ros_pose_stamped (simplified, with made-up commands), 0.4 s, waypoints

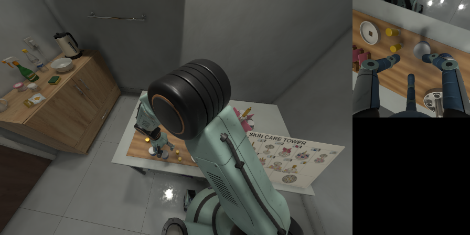R 270 314 885, -1 -28 -96, 21 94 -28, 55, tips 0 -36 146, 30 17 147, -31 17 146. Base. Camera 38 220 1559, 55 8 -83, 14 -99 0
pose: {position: {x: 0.2697, y: 0.3140, z: 0.8855}, orientation: {x: 0.107, y: 0.984, z: -0.141, w: 0.010}}
gripper: {position: 0.0545}
thumb: {thumb_x: 0.0000, thumb_y: -0.0356, thumb_z: 0.1465}
index: {index_x: 0.0302, index_y: 0.0174, index_z: 0.1468}
middle: {middle_x: -0.0307, middle_y: 0.0175, middle_z: 0.1464}
base: {forward: 0.0000, left: 0.0000, turn_left: 0.000}

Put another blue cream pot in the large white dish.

pose: {position: {x: 0.2453, y: 0.3237, z: 0.8626}, orientation: {x: 0.100, y: 0.985, z: -0.137, w: 0.005}}
thumb: {thumb_x: 0.0000, thumb_y: -0.0353, thumb_z: 0.1464}
index: {index_x: 0.0309, index_y: 0.0172, index_z: 0.1469}
middle: {middle_x: -0.0305, middle_y: 0.0173, middle_z: 0.1463}
base: {forward: -0.0001, left: 0.0000, turn_left: 0.000}
